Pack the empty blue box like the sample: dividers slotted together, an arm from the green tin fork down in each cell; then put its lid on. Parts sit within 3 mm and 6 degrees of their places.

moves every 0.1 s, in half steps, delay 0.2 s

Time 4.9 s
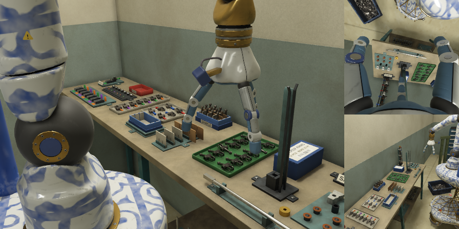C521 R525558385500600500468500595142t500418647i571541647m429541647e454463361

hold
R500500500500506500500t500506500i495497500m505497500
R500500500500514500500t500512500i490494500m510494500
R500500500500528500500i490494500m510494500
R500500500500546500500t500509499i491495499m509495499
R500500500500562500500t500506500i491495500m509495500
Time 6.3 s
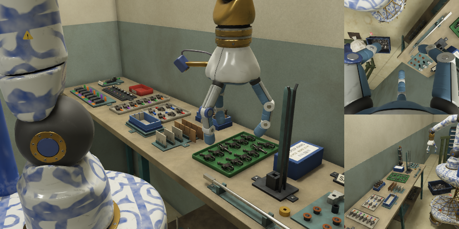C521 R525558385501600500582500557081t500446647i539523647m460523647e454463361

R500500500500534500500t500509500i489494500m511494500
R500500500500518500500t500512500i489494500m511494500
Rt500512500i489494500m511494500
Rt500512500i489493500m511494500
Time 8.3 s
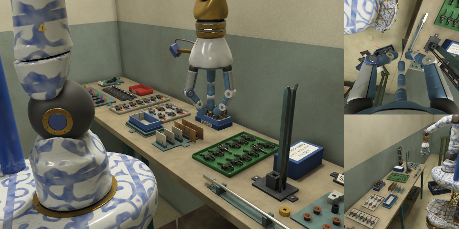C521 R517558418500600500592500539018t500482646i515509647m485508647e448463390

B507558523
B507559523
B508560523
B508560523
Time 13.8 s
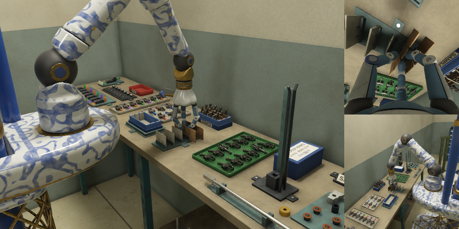C521 R508620529500600500582500557019t500482646i515509647m485509647e473491498

Rt500505500i495497500m505497500
Rt500505500i495497500m505498500
Rt500505500i495497500m505498500
Rt500499500i495497500m505497500
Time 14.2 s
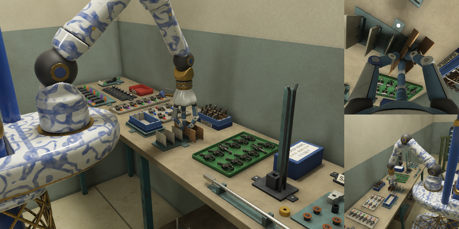C521 R508620529500600500582500557008t500488647i511506647m489506647e473491498

Rt500499499i500499499m505496499
Rt500506497i494496496m506496496
Rt500515493i484491489m515491489
Rt500522488i475486481m523486480
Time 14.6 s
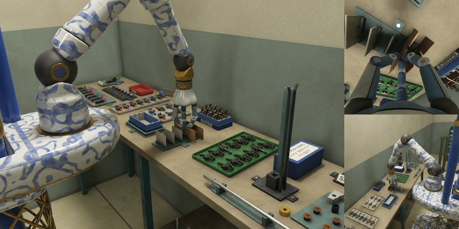C521 R508620529500600500582500557003t500488647i508504647m493504648e473491498

Rt500521487i475485479m524485479
Rt500520488i476485480
Rm523486480
Rt500520488
hold
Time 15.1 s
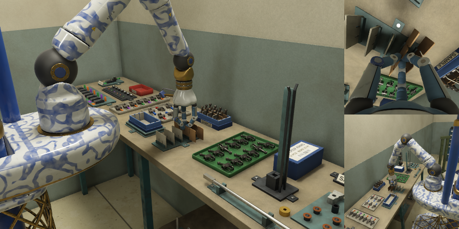C521 R508620529500600500582500557000t500491646i506504646m495504646e473491498

hold
R500484500
R500466500
R500450500
R497442503
R478450518
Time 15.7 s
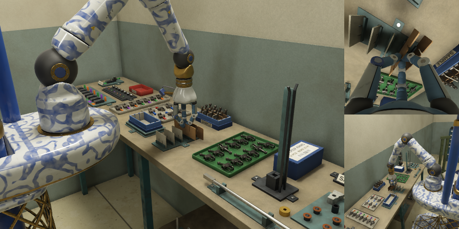C521 R508615529500600500582500557000t500491646i506504646m495504646e470487496

R456464536
R437480551
R426492560
R419500565
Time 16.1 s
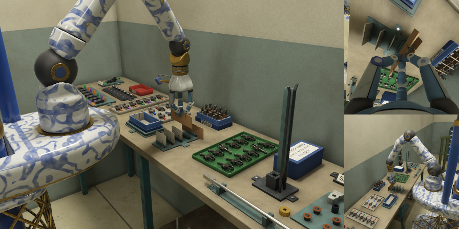C521 R502606534500600500582500557000t500491646i506504646m495504646e462482497

R420500567
R422500564
R425500561
R433500553
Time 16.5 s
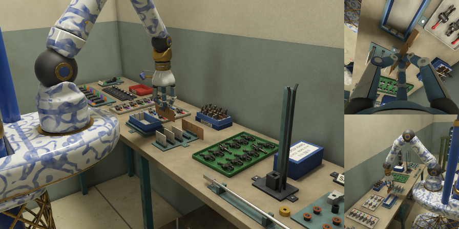C521 R485605548500600500582500557000t500491646i506504646m495504646e454481504

R447502543
R466510528
R484518515
R494514503
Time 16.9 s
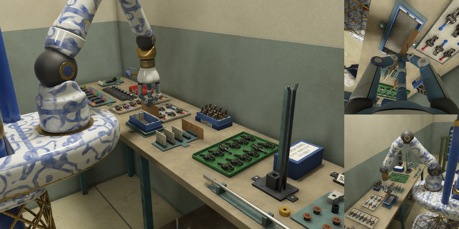C521 R471606558500600500582500557000t500491646i506504646m495504646e449482510

hold
R500500500
hold
hold
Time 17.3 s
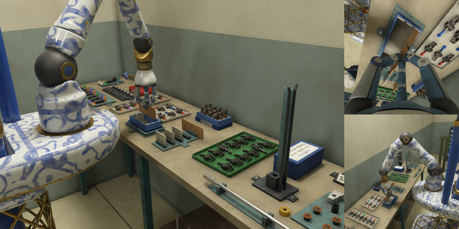C521 R470608559500600500582500557000t500491646i506504646m495504646e450483511

hold
R500500500499500501500
R499502501497500503500
R497510500497500503500
R499518499
R500524500
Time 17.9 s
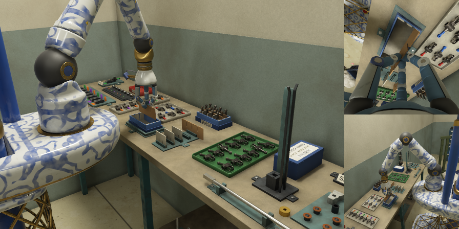C521 R470609559498600499582502557000t500491646i506504646m495504646e451484512

R500524500
R500524500
R500524500
R500524500
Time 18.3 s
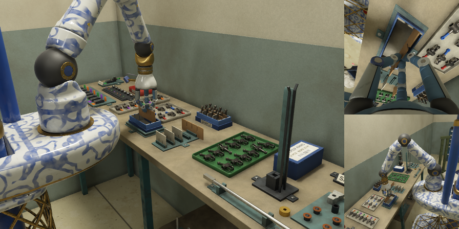C521 R470614559498600498582502557000t500491646i506504646m495504646e452487515

R500520500
R500512500
hold
hold
